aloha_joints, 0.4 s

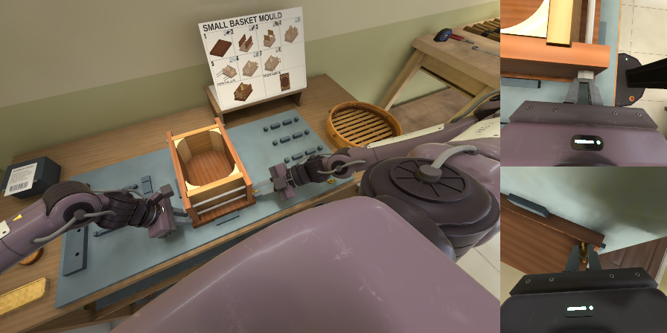R joints 70 97 -125 122 0 23 9, 336 -225 67, 42 76 -50, -87 17 -47, 15. L joints 73 41 -94 111 -55 0 -126, 381 7 70, -9 -49 -87, -98 19 0, 16. Torso joints 740. Base. Head -35 56. Camera 112 -42 639, 46 -32 -83, -57 -82 0
[1.281, 0.718, -1.649, 1.932, -0.955, 0.000, -2.205, 0.15, 1.215, 1.690, -2.176, 2.133, 0.007, 0.404, 0.156, 0.13, 0.740, 0.000, 0.000, 0.000, -0.608, 0.975]

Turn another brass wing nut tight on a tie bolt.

[1.280, 0.713, -1.650, 1.931, -0.953, -0.004, -2.202, 0.00, 1.216, 1.685, -2.176, 2.133, 0.007, 0.404, 0.160, 0.42, 0.740, 0.000, 0.000, 0.000, -0.605, 0.975]
